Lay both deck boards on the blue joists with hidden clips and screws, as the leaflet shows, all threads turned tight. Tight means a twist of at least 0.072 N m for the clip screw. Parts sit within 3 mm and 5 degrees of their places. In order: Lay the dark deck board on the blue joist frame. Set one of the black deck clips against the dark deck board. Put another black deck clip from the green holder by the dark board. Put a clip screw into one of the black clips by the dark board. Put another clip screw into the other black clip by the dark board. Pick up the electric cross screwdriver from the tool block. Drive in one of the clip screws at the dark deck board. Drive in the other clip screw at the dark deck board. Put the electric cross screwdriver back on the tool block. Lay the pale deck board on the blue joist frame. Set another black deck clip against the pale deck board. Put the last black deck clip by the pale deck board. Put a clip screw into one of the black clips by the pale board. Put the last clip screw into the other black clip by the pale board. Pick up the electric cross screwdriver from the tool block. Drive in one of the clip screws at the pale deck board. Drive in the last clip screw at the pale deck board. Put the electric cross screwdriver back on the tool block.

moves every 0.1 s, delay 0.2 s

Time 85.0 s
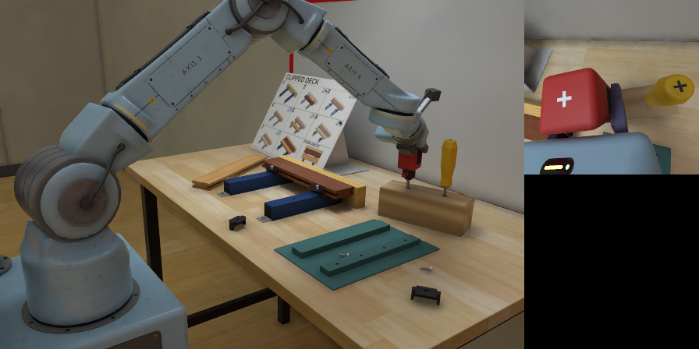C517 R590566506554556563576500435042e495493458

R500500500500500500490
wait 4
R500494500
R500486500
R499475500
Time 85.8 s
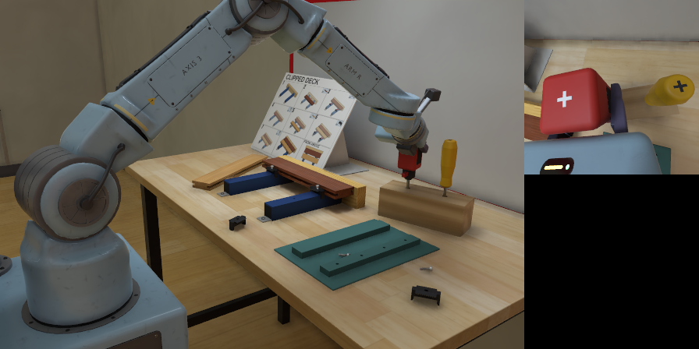C517 R590566506554556563576500435041e495493458

R499468500
R500465500
R500467500
R500474499
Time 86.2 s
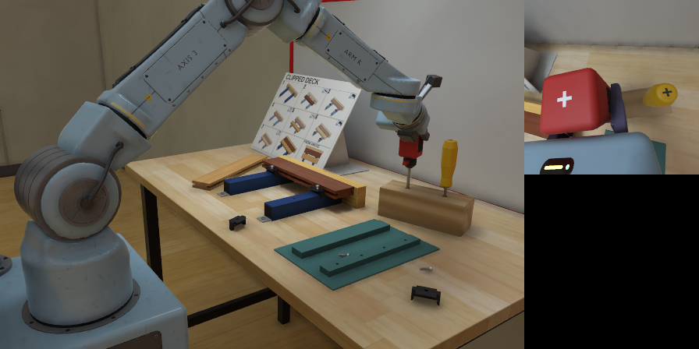C517 R590557506554556562576499435041e493489457

R499482500
R499491501
R500497500
hold
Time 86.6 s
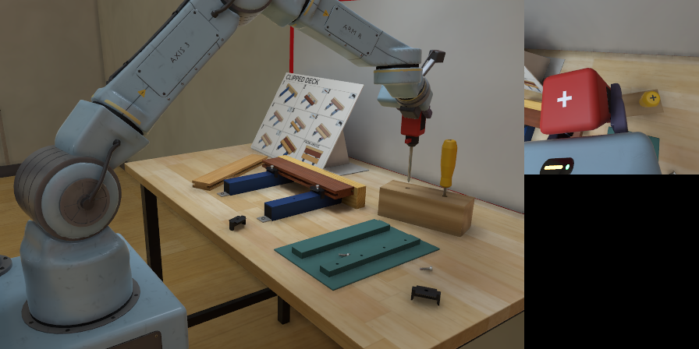C517 R590546506554556563576500435041e490484455

hold
R494499504
R488500509
R478500517
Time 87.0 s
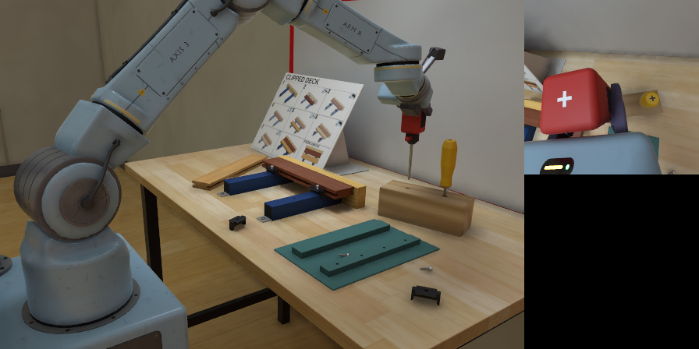C517 R590545506554556563576500435041e490484455

R469500524
R462500529
R458501532e473491514
R458502532e472493514
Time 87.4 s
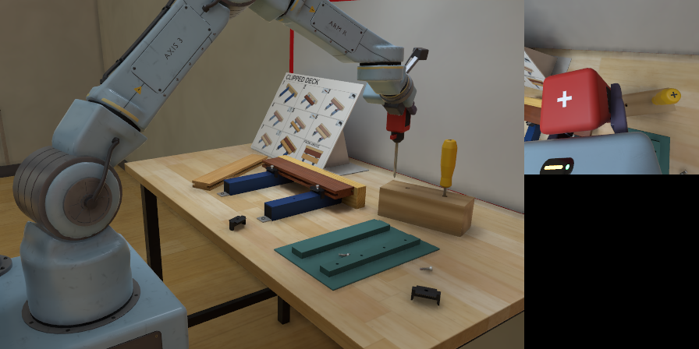C517 R581545513554556563576500435041e484481457

R458502532e473494513
R459501531
R458500532
R458501532
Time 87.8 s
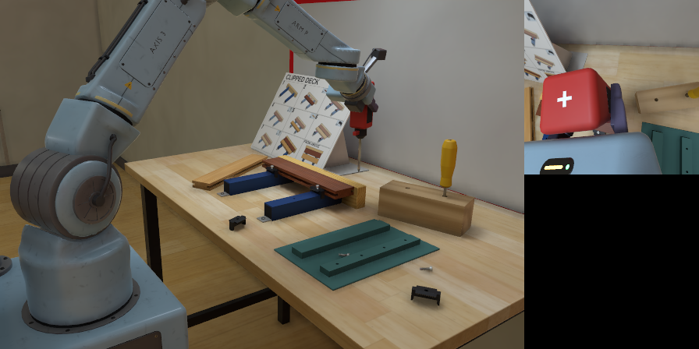C517 R563546527554556563576499435041e472478463

R458502532501499501500
R458501532
R458501532
R458501532
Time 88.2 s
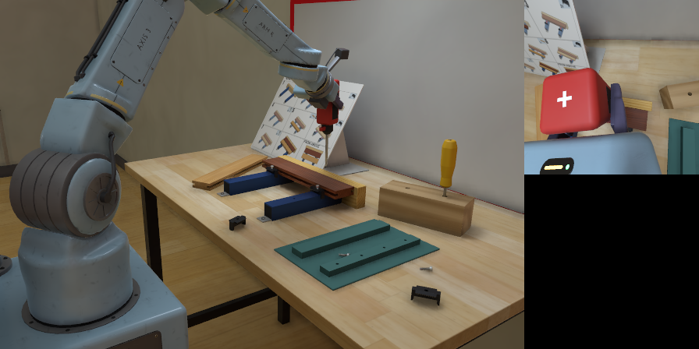C517 R545547541553556563576500435041e460477468

R458501532
R458501532
R459501531
R461501529
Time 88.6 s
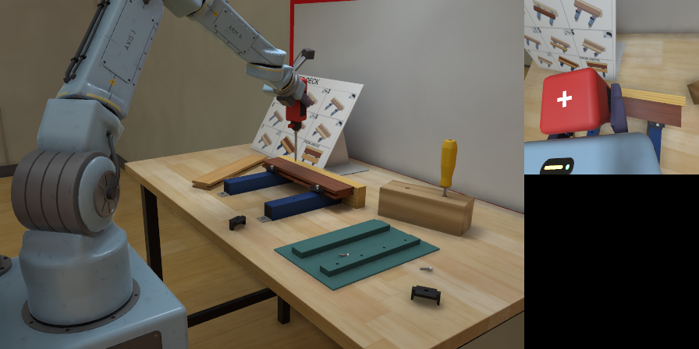C517 R529548554553556563577500436041e448478474

R466501526
R475500520
R484500512
R493499504
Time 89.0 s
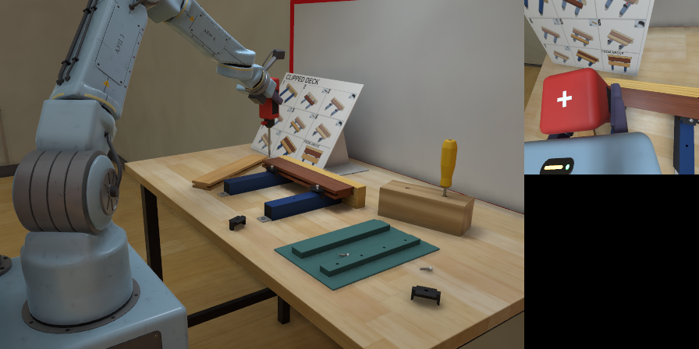C517 R510548569553556563576500436041e439481479

R497499501
hold
hold
R505500495
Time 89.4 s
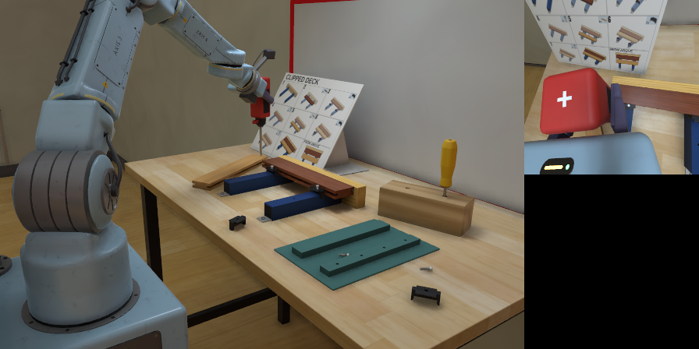C517 R506549572553556563576500436041e437482480

R510502491
R515503486
R517504485
R513505488
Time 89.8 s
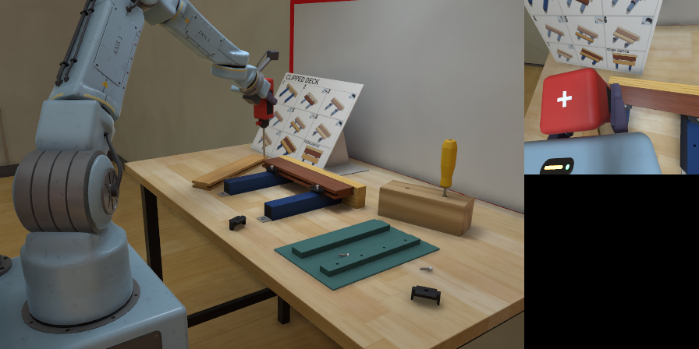C517 R509549569553556564577500436041e438482480

R506506494
R501507498
R500507500
R500506500
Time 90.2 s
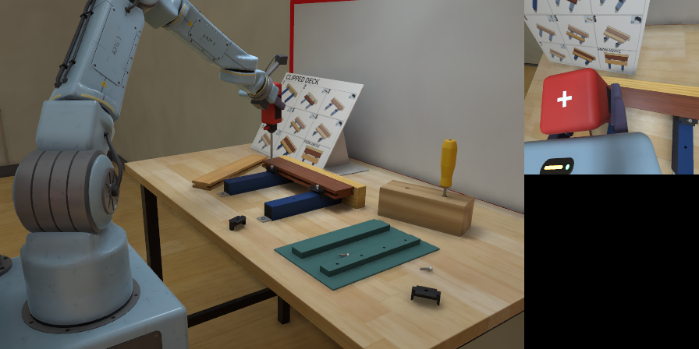C517 R513552565553556564577500436041e437483481

R499505500
R500504500
R500505500
hold
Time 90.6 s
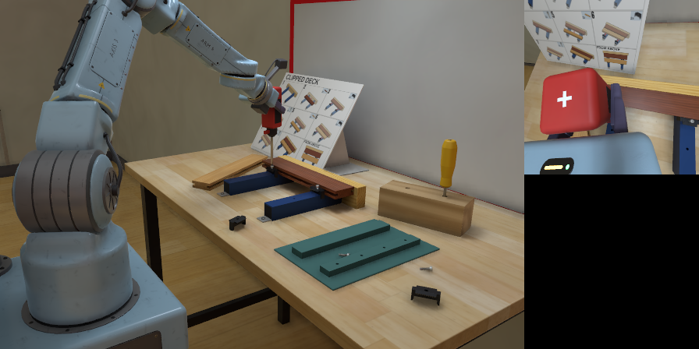C517 R514554565553556563577500436041e435485483

hold
hold
hold
R499506501
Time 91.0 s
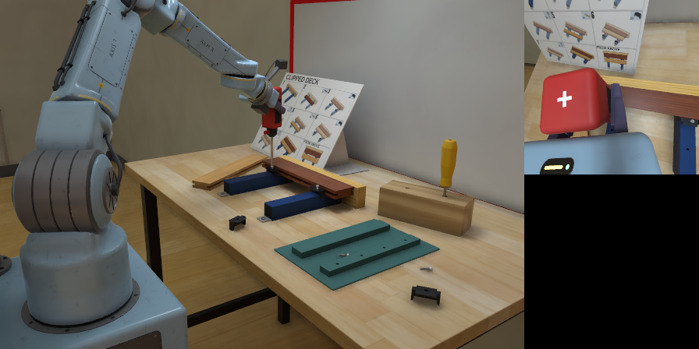C517 R514554565553556564577500436041e435486483

hold
hold
hold
hold
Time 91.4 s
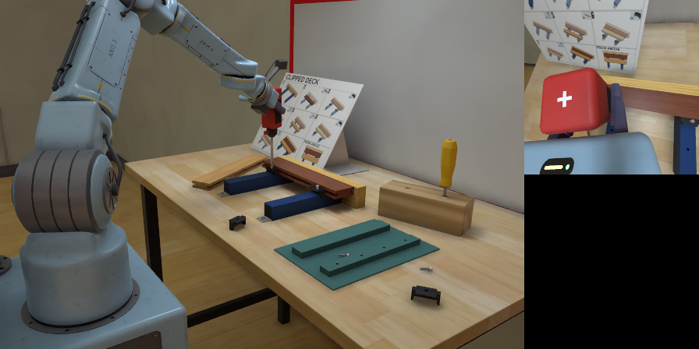C517 R514554565553556564576500436041e435486484

hold
R500506501
hold
R499506501
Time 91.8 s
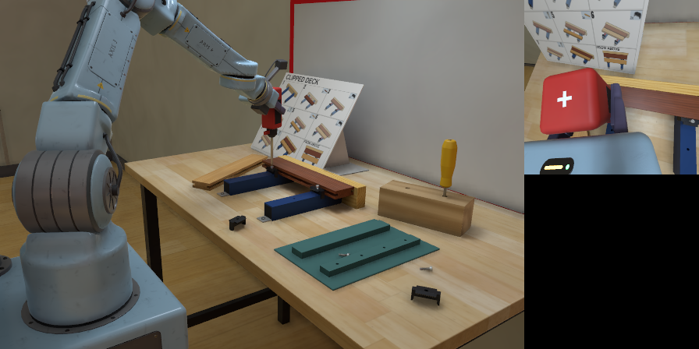C517 R514554565553556564576500436041e435486484

hold
R499507501
hold
hold
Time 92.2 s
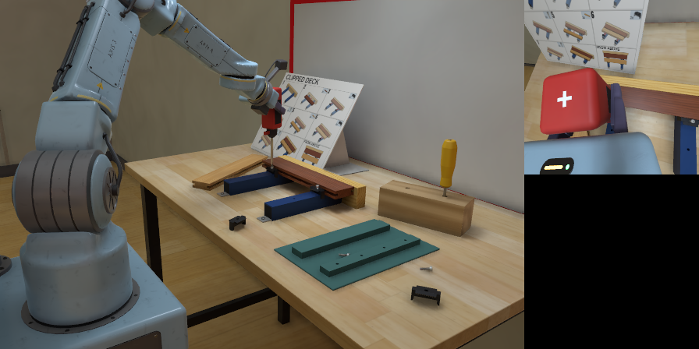C517 R514555565553556564576500436041e434486484

hold
hold
R499507501
hold
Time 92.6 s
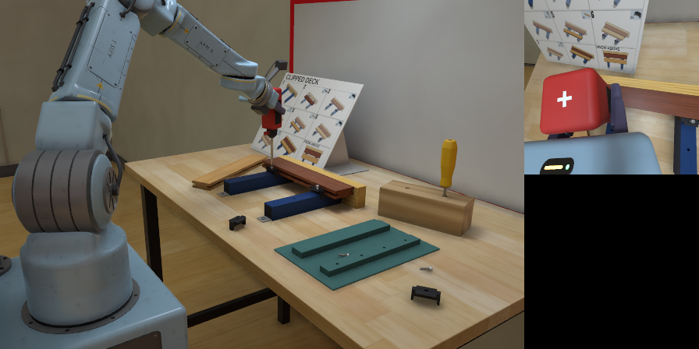C517 R514555565553556564577500436041e434486484

hold
hold
R500507501
hold
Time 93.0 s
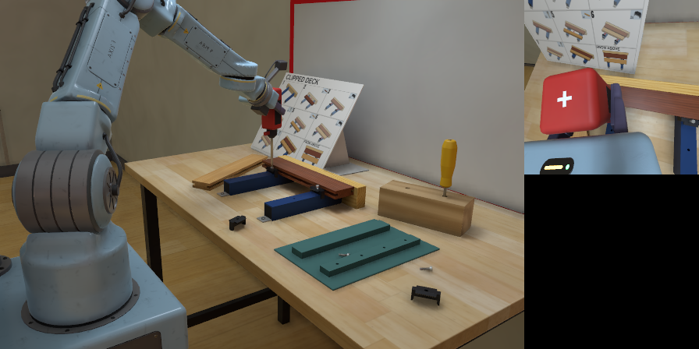C517 R514555565554555564577500436041e434486484

R499507501
R499507501
hold
hold
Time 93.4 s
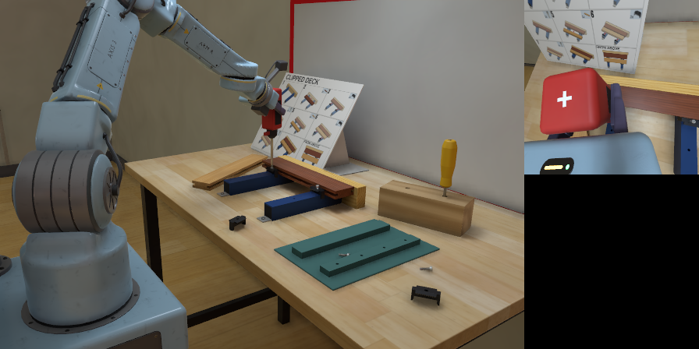C517 R514555565553555564576500436041e434486484

hold
hold
hold
hold
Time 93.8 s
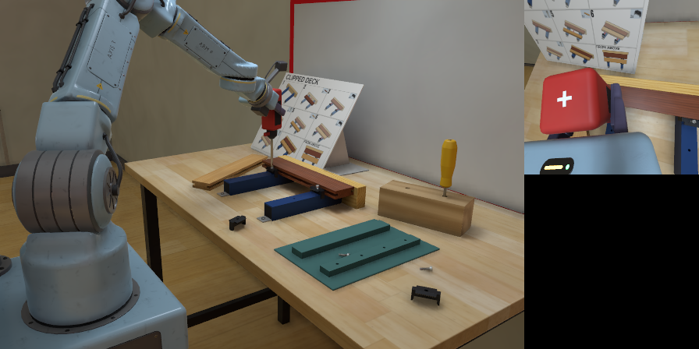C517 R514555565553555564577500436041e434487485

R499506501500501501500
hold
hold
hold
